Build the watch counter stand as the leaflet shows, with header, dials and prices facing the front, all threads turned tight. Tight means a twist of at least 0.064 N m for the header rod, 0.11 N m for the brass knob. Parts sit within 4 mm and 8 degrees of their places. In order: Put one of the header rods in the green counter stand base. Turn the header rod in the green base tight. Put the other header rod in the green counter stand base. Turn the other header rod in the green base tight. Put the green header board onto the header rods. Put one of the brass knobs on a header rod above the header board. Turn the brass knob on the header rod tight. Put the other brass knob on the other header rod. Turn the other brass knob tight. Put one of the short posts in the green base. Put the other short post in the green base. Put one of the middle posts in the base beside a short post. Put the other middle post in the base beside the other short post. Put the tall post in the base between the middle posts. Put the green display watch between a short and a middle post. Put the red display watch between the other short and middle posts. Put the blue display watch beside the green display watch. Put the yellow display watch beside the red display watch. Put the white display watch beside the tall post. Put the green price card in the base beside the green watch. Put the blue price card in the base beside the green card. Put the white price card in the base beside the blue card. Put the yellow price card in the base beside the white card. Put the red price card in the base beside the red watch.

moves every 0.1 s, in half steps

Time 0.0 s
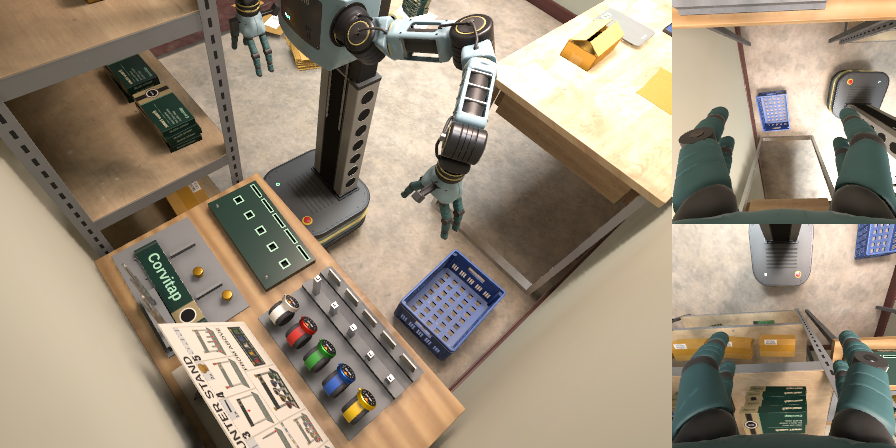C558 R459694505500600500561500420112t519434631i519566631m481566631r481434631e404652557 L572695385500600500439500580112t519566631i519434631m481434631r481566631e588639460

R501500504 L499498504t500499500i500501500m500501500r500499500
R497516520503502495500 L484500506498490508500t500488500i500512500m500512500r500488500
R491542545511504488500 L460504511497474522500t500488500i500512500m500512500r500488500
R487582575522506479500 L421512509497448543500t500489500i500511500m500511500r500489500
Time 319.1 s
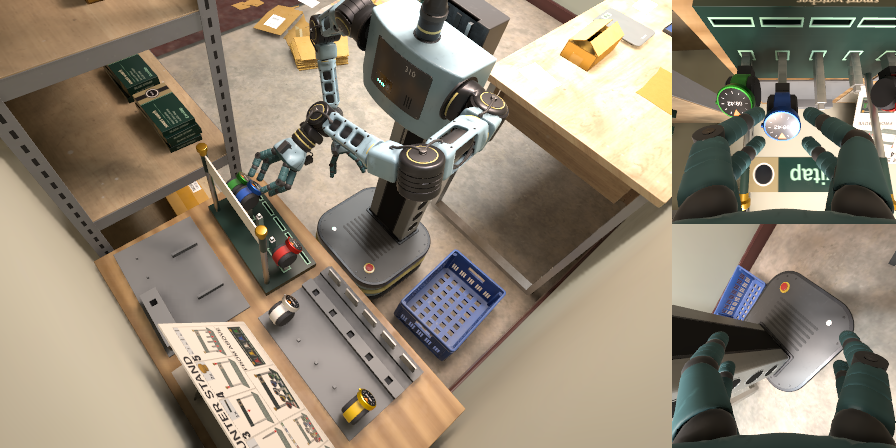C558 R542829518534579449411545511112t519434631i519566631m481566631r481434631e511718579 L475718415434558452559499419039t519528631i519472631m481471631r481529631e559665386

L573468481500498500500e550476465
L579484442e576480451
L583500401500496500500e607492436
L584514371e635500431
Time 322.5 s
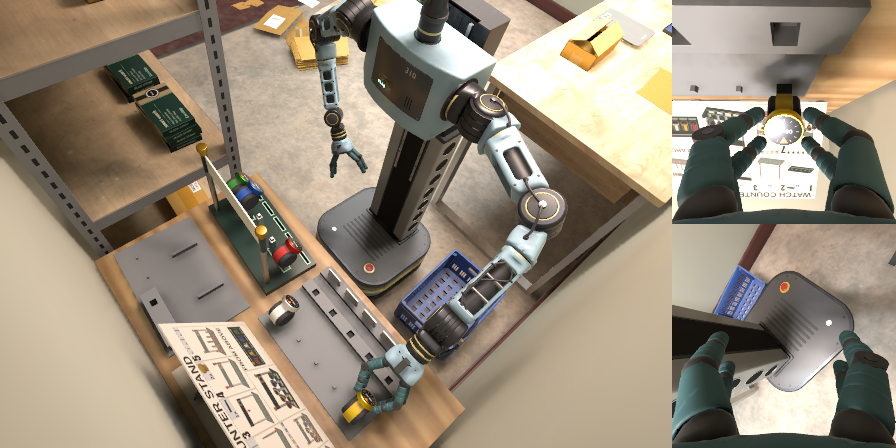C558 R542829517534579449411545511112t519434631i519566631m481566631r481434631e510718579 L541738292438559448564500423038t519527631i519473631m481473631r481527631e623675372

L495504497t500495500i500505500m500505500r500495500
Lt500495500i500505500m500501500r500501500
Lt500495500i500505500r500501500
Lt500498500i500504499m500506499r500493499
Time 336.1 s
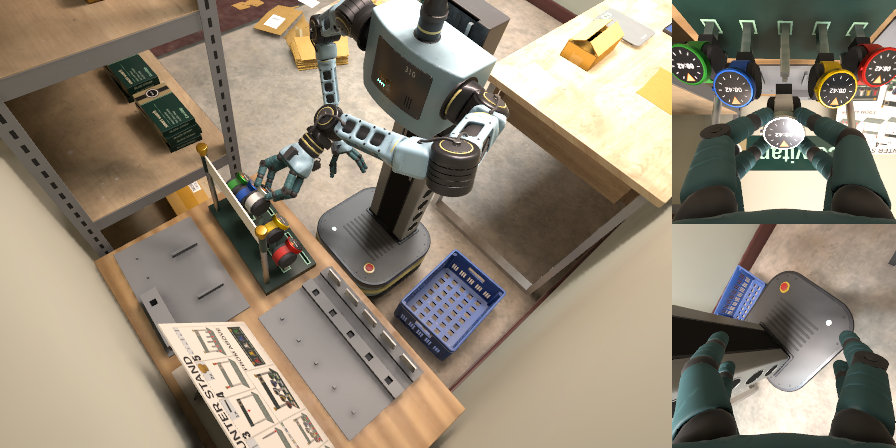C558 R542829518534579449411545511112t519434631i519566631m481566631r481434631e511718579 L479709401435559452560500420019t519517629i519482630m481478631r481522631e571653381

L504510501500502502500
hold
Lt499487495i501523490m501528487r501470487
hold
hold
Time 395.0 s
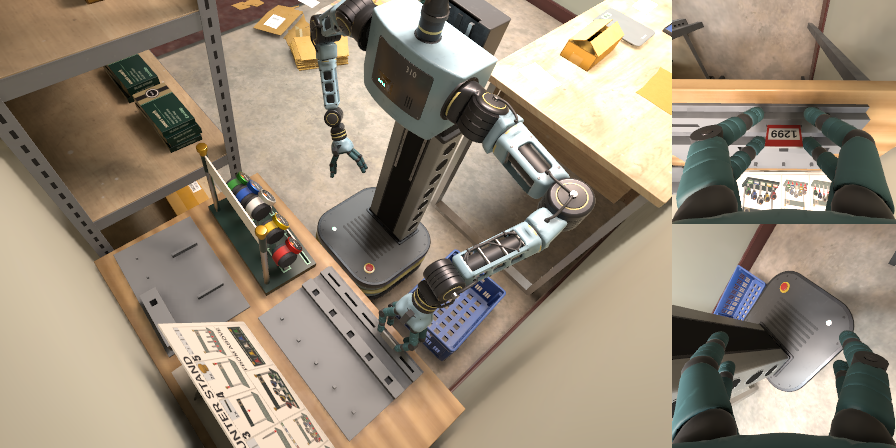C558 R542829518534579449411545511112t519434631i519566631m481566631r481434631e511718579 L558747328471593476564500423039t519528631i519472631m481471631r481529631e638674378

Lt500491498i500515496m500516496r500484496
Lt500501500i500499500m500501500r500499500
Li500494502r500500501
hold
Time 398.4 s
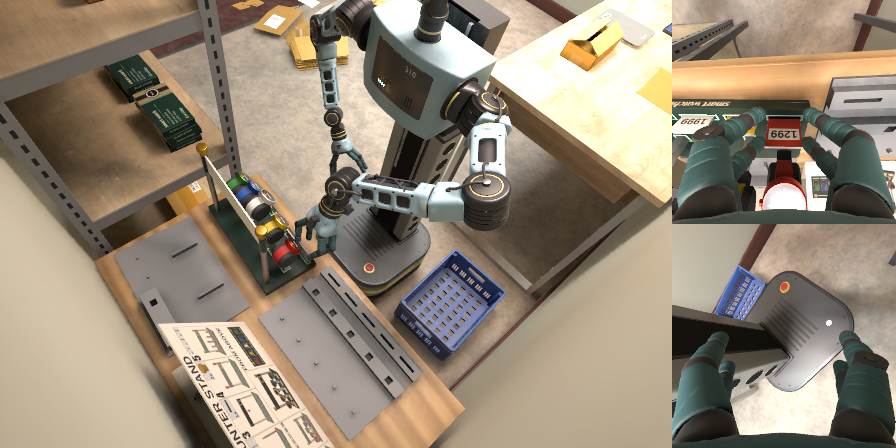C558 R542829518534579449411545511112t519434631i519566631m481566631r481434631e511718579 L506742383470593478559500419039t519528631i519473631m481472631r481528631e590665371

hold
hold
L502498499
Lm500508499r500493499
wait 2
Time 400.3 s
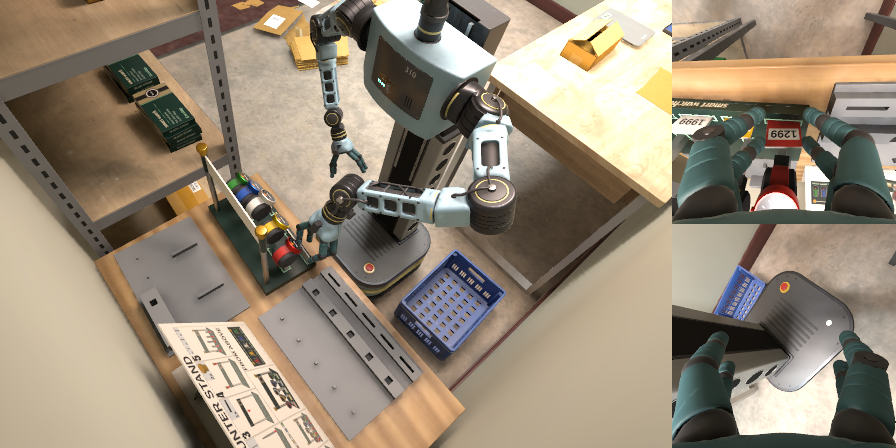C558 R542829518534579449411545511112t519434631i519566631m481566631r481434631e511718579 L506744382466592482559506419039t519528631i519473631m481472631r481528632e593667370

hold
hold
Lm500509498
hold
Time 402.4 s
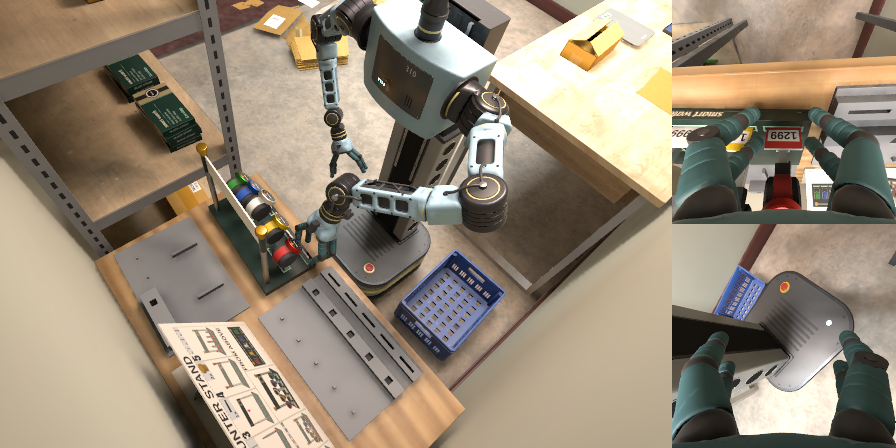C558 R542829518534579449411545511112t519434631i519566631m481566631r481434631e512717579 L506747383469593478559500419049t519533631i519467631m481468631r481532631e589667371

L514498510m500497500
L520494511m500499500
L525484517
L532470520t500505500i500495500m500496500r500506500
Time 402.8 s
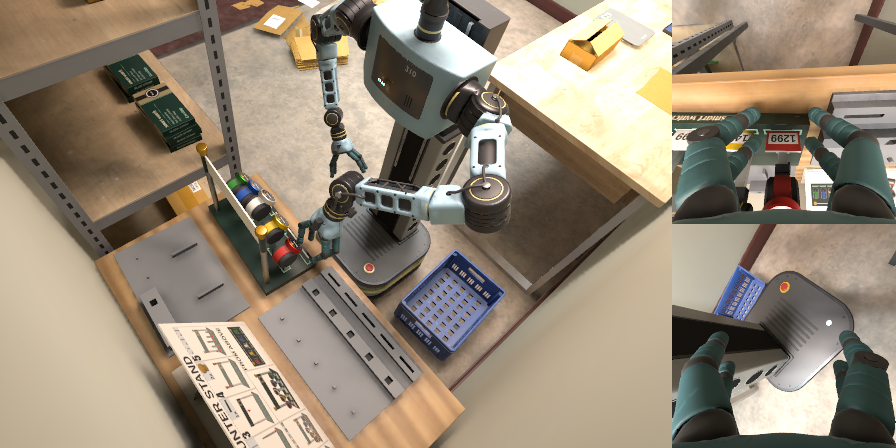C558 R542829518534579449411545511112t519434631i519566631m481566631r481434631e512717579 L508746384469593478559500419049t519533631i519467631m481466631r481532631e591666370

L544450532
L554430540
L550406539
L540392531e544458505
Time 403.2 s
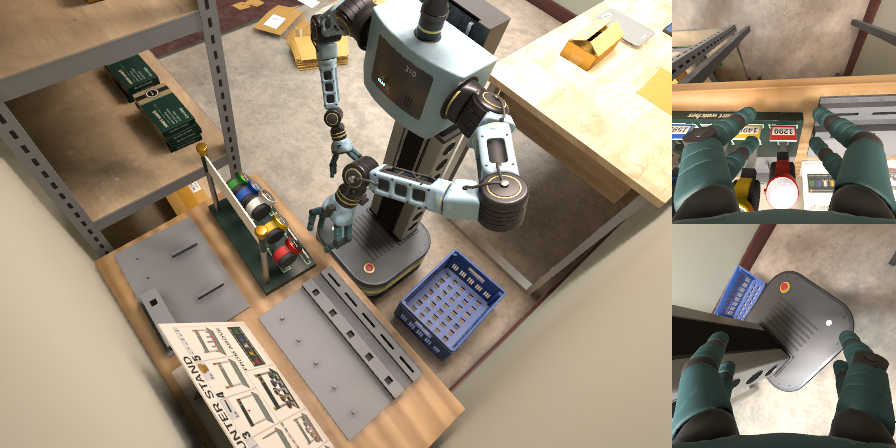C558 R542829518534579449411545511112t519434631i519566631m481566631r481434631e512717579 L515738389469592478559500419058t519537631i519463631m481463631r481537631e599663370

L520400518i500499500
L507422506
L498452500
L498476500
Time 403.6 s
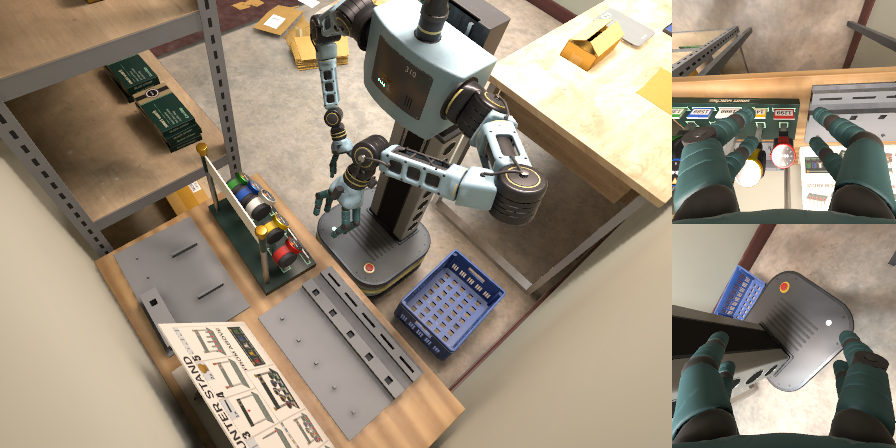C558 R542829518534579449411545511112t519434631i519566631m481566631r481434631e511718579 L518723392469592478559500419059t519538631i519462631m481462631r481538631e602658371

hold
L502496500
hold
hold
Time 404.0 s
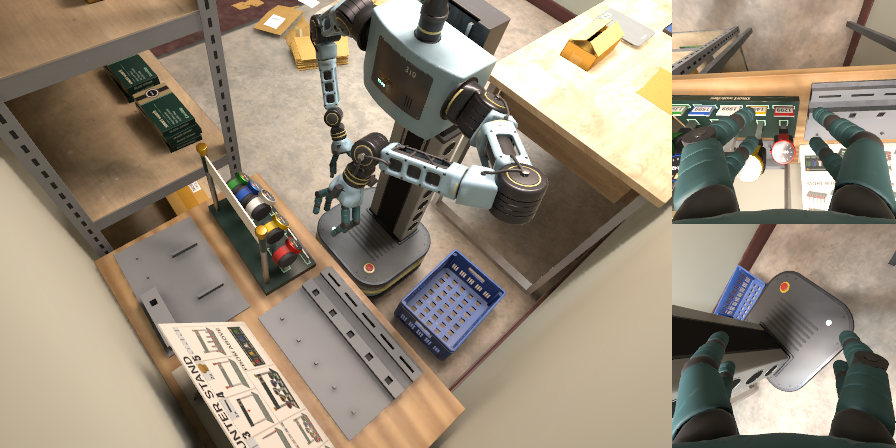C558 R542829518534579449411545511112t519434631i519566631m481566631r481434631e511718579 L518721392469593478559500419059t519538631i519462631m481462631r481538631e602657371

hold
hold
hold
hold
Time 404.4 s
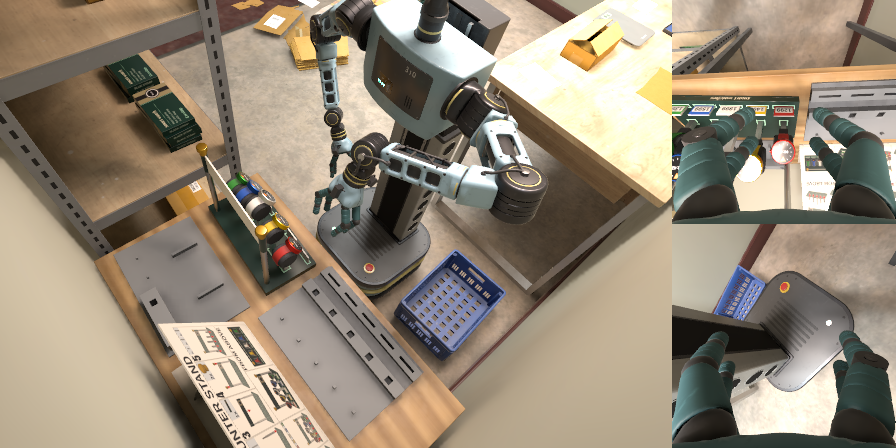C558 R542829518534579449411545511112t519434631i519566631m481566631r481434631e511718579 L518721391469593478559500419059t519538631i519462631m481462631r481538631e602657371

hold
hold
hold
hold
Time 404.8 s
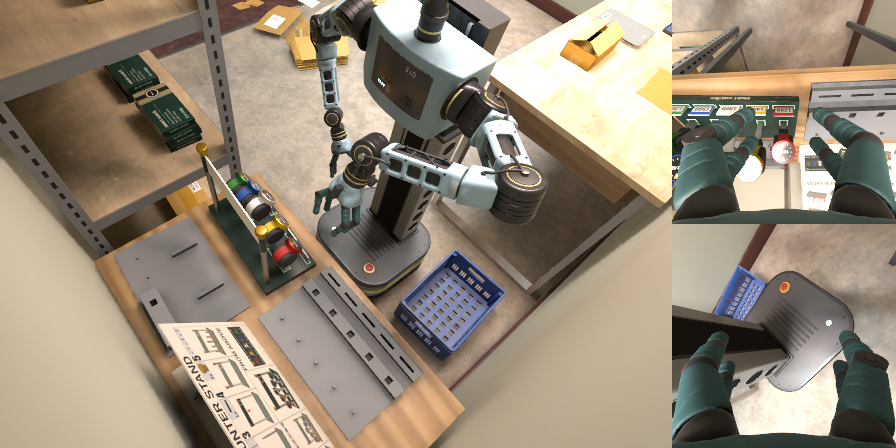C558 R542829518534579449411545511112t519434631i519566631m481566631r481434631e511718579 L518721391469593478559500419059t519538631i519462631m481462631r481538631e602657371

done
